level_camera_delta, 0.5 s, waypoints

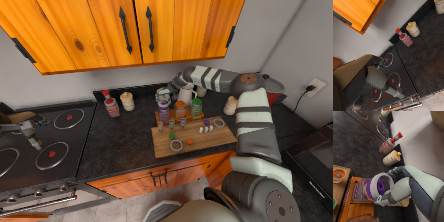R -18 487 535, 0 100 1, -91 -1 40, 65, tips 12 1 105, 20 78 105, 6 79 105, -8 36 47. L -388 318 197, 0 100 0, 43 0 -90, 81, tips 13 10 103, 18 -89 104, 3 -89 105, -11 -90 102. Base. Camera 669, 0 73 68, 100 0 0

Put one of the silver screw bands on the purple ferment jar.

R502517498508500512486t501524499i499488501m500488499r500499501 L500500501 B501500500
